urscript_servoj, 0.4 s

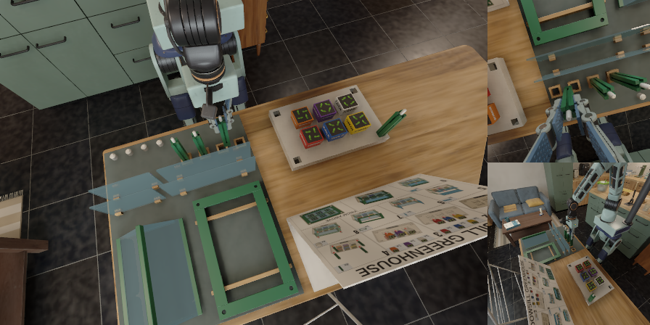R joints -23 21 -26 123 15 38 -13, 425 -2 163, 1 0 -100, -1 -100 0, 19. Torso joints 415. Base. Camera 749 -22 673, -37 7 -93, 30 95 -4
servoj([-0.3983, 0.3676, -0.4582, 2.1461, 0.2556, 0.6685, -0.2279])
rq_move(219)
set_torso([0.415])
set_base([0.000, 0.000, 0.0000])

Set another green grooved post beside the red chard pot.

servoj([-0.5856, 0.4067, -0.4549, 2.0049, 0.2442, 0.7771, -0.0067])
rq_move(234)
